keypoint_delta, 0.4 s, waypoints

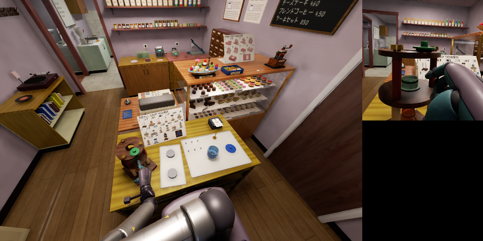R -275 754 320, -62 60 50, 13 -56 82, 72, tips 15 -12 123, 15 106 124, 6 43 74, -10 40 66, -22 39 60. Base. Camera 979, 0 70 72, 100 0 0

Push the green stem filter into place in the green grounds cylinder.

R479517512512504511501500499t500500500i500500500m500500500r500500500l500500499 B500500500
